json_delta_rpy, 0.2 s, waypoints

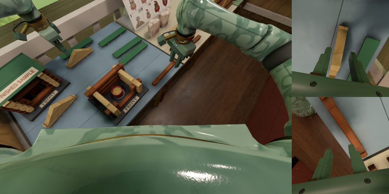R 471 -145 942, -1 0 -100, 89 45 -1, 33. L 565 410 936, 0 0 -100, 64 77 0, 36. Base. Camera 134 -1 1324, 39 -1 -92, -3 -100 0

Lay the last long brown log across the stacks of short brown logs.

{"right": {"position": {"x": 9.7, "y": 7.9, "z": -12.5}, "rotation": {"roll": 0.0, "pitch": 0.0, "yaw": 9.0}}, "left": {"position": {"x": -0.4, "y": -0.6, "z": -0.4}, "rotation": {"roll": 0.2, "pitch": -0.2, "yaw": 0.0}}, "base": {"forward": 0.0, "left": 0.2, "turn_left": 0.0}}
